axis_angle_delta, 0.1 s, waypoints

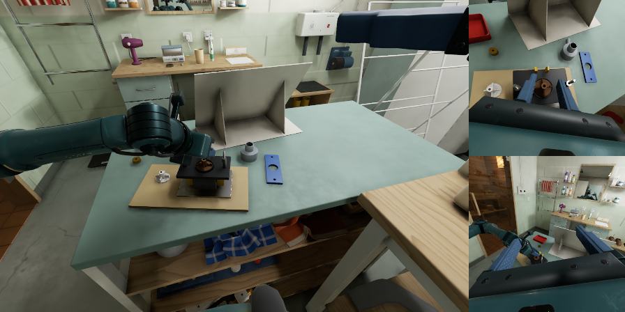R 360 -93 438, 63 78 -7, 75 -58 32, 110. L 500 148 131, 68 -14 -72, -19 -98 2, 41. Base. Camera 114 12 435, 77 11 -62, 14 -99 0

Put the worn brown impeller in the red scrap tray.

right position: 0.0 0.0 0.0
left position: 0.0 0.0 -1.8; gripper: 2.7
base: 0.0 0.0 0.0
